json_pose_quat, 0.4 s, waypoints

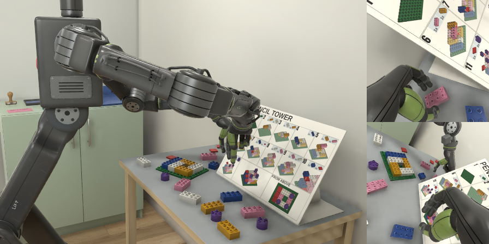R 500 -124 138, 0 0 -100, 27 96 0, 19, tips 15 30 124, 24 64 125, 6 63 125, -9 40 66, -21 39 59. L 607 157 59, 0 0 -100, -92 39 0, 40, tips 16 -18 124, 23 -73 125, 6 -73 124, -10 -40 65, -21 -39 59. Base. Camera 68 -1175 549, 24 94 -26, 97 -24 3
{"right": {"position": [0.500, -0.124, 0.138], "rotation": [0.001, 0.135, 0.991, 0.001], "gripper": 0.019, "thumb": [0.015, 0.030, 0.124], "index": [0.024, 0.064, 0.125], "middle": [0.006, 0.063, 0.125], "ring": [-0.009, 0.040, 0.066], "little": [-0.021, 0.039, 0.059]}, "left": {"position": [0.607, 0.157, 0.059], "rotation": [0.000, -0.551, 0.834, 0.001], "gripper": 0.040, "thumb": [0.016, -0.018, 0.124], "index": [0.023, -0.073, 0.125], "middle": [0.006, -0.073, 0.124], "ring": [-0.010, -0.040, 0.065], "little": [-0.021, -0.039, 0.059]}, "base": [0.000, 0.000, 0.000]}

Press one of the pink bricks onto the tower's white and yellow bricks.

{"right": {"position": [0.499, -0.124, 0.139], "thumb": [0.015, 0.029, 0.124], "ring": [-0.009, 0.040, 0.065], "little": [-0.022, 0.039, 0.059]}, "left": {"position": [0.620, 0.156, 0.057], "rotation": [0.003, -0.529, 0.849, -0.004], "gripper": 0.045, "thumb": [0.015, -0.016, 0.124], "index": [0.023, -0.077, 0.125], "middle": [0.006, -0.077, 0.125], "ring": [-0.010, -0.040, 0.066], "little": [-0.021, -0.039, 0.060]}}
